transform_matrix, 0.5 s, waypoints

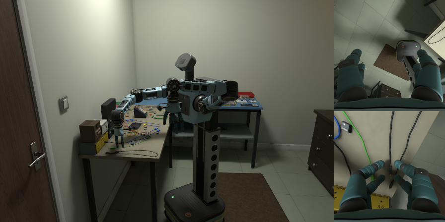R 566 -117 858, -1 0 -100, 29 96 0, 19, tips 19 -18 131, 19 17 131, -19 18 131, -19 -18 131. L 410 369 1136, 0 0 -100, -1 -100 0, 112, tips 19 66 131, 19 -66 131, -19 -66 131, -19 66 131. Base. Camera 977 1369 1600, -44 -84 -31, -88 47 -1
right matrix: -0.958 0.286 -0.013 0.566 0.286 0.958 0.002 -0.117 0.013 -0.002 -1.000 0.858; gripper: 0.019; thumb: 0.019 -0.018 0.131; index: 0.019 0.017 0.131; middle: -0.019 0.018 0.131; ring: -0.019 -0.018 0.131
left matrix: 1.000 -0.009 0.002 0.410 -0.009 -1.000 0.002 0.369 0.002 -0.002 -1.000 1.136; gripper: 0.112; thumb: 0.019 0.066 0.131; index: 0.019 -0.066 0.131; middle: -0.019 -0.066 0.131; ring: -0.019 0.066 0.131
base: 0.000 0.000 0.000

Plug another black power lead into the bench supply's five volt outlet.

right matrix: -0.962 0.273 -0.018 0.566 0.273 0.962 0.004 -0.112 0.019 -0.001 -1.000 0.841; gripper: 0.010; thumb: 0.019 -0.014 0.130; index: 0.019 0.009 0.129; middle: -0.019 0.011 0.129; ring: -0.019 -0.011 0.129
left matrix: 1.000 -0.009 0.002 0.410 -0.009 -1.000 0.002 0.368 0.001 -0.002 -1.000 1.136
